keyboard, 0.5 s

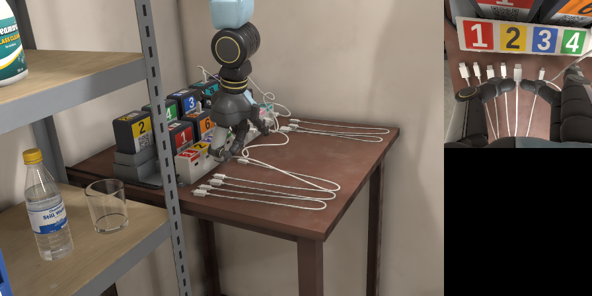R -21 436 1030, -13 97 19, 53 -9 84, 8, tips 0 -17 159, 30 103 174, 0 14 161, -30 126 155. Base. Camera 484, -3 37 93, 100 9 0

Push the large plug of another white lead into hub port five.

> a18 r27 w9 k8 e1 l14 x8
